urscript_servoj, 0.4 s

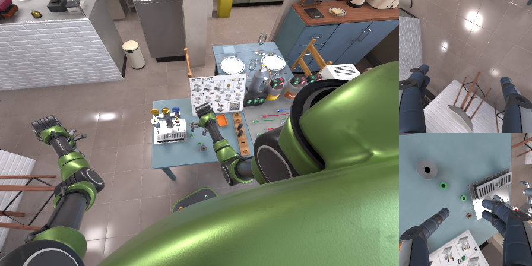R joints 5 4 87 -14 -97 -63, 508 -231 938, 24 35 -91, 48 77 42, 59, tips 0 -39 146, 12 37 147, -12 37 147. L joints 18 36 57 -13 -103 -16, 688 442 1045, 45 16 -88, -89 4 -45, 126, tips 0 75 145, 12 -74 147, -12 -74 147. Torso joints 831. Base. Head -27 63. Camera 92 -28 1816, 40 -20 -89, -45 -89 0
servoj([0.0818, 0.0685, 1.5260, -0.2425, -1.6948, -1.1020]) # right
rq_move(136) # right
set_thumb([0.000, -0.039, 0.146]) # right
set_index([0.012, 0.037, 0.147]) # right
set_middle([-0.012, 0.037, 0.147]) # right
servoj([0.3097, 0.6321, 0.9957, -0.2202, -1.7978, -0.2828]) # left
rq_move(0) # left
set_thumb([0.000, 0.075, 0.145]) # left
set_index([0.012, -0.074, 0.147]) # left
set_middle([-0.012, -0.074, 0.147]) # left
set_torso([0.831])
set_base([0.000, 0.000, 0.0000])
set_head([-0.4643, 1.0998])

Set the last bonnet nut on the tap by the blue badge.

servoj([0.0492, -0.0650, 1.4723, -0.3676, -1.3746, -1.5762]) # right
rq_move(134) # right
set_index([0.012, 0.038, 0.147]) # right
set_middle([-0.012, 0.038, 0.147]) # right
servoj([0.3094, 0.6340, 0.9913, -0.2202, -1.7960, -0.2821]) # left
set_base([0.000, 0.000, -0.0001])
set_head([-0.4672, 1.0998])
